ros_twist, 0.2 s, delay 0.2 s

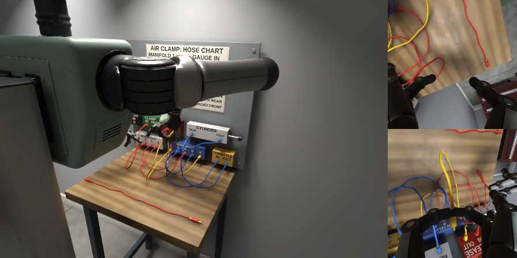R 447 -37 202, 9 33 -94, -1 94 33, 0, tips 0 -10 127, 23 78 145, 0 7 130, -23 79 144. L 370 176 153, 5 3 -100, -83 55 -3, 63, tips 0 41 138, 23 -103 129, 0 -39 140, -23 -103 129. Base. Camera -295 -495 604, 85 37 -37, 41 -91 3

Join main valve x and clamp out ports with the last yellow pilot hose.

right_twist: {linear: {x: -0.003, y: 0.225, z: -0.001}, angular: {x: 0.00, y: 0.00, z: 0.00}}
right_gripper: {position: 0.000}
right_thumb: {thumb_x: 0.000, thumb_y: 0.000, thumb_z: 0.000}
right_index: {index_x: 0.000, index_y: 0.000, index_z: 0.000}
right_middle: {middle_x: 0.000, middle_y: 0.000, middle_z: 0.000}
right_ring: {ring_x: 0.000, ring_y: 0.000, ring_z: 0.000}
left_twist: {linear: {x: -0.109, y: 0.124, z: -0.046}, angular: {x: -0.09, y: -0.01, z: 0.16}}
left_gripper: {position: 0.063}
left_thumb: {thumb_x: 0.000, thumb_y: 0.000, thumb_z: 0.000}
left_index: {index_x: 0.000, index_y: 0.000, index_z: 0.000}
left_middle: {middle_x: 0.000, middle_y: 0.000, middle_z: 0.000}
left_ring: {ring_x: 0.000, ring_y: 0.000, ring_z: 0.000}
cmd_vel: {linear: {x: 0.000, y: 0.000}, angular: {z: 0.00}}
